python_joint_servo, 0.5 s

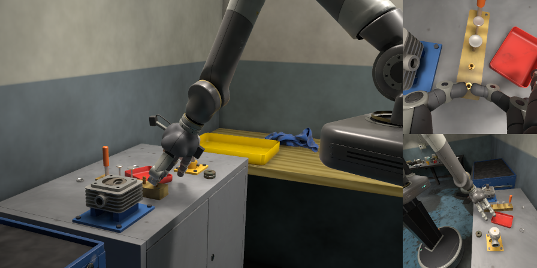R joints -9 41 11 120 4 -12 78, 606 213 46, 44 25 -86, 48 -87 0, 5, tips 0 -17 158, 30 114 166, 0 11 160, -30 114 166. Torso joints 887. Camera -292 917 436, 70 -68 -22, -69 -72 2
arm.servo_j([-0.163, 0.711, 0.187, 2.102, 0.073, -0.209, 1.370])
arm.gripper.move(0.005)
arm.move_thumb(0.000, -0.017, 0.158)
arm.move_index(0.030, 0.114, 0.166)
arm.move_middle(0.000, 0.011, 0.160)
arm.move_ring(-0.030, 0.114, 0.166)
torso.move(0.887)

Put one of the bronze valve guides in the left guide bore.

arm.servo_j([-0.152, 0.665, 0.200, 2.103, 0.050, -0.139, 1.347])
arm.gripper.move(0.000)
arm.move_thumb(0.000, -0.012, 0.156)
arm.move_index(0.030, 0.102, 0.174)
arm.move_middle(0.000, 0.003, 0.156)
arm.move_ring(-0.030, 0.102, 0.174)
